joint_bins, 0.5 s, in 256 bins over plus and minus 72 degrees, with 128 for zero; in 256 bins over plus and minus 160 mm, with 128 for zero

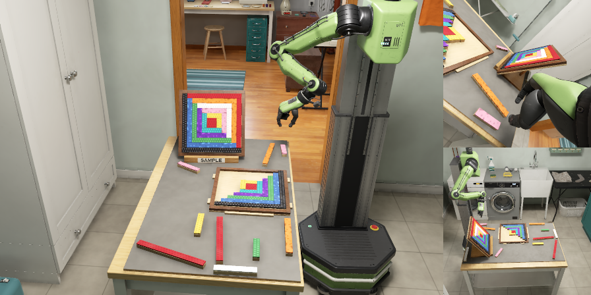R joints -48 46 136 -109 117, 134 -399 150, -19 -5 -98, 0 -100 6, 16, tips 15 25 124, 15 69 125, 6 43 74, -10 40 66. Torso joints 893. Base. Camera 1851 -630 946, -88 -3 -47, -3 100 0

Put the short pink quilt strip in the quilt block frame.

128 129 129 127 128 44 128 128 128 128 128 128 128 128 128 128 128 128 101 128 128 128
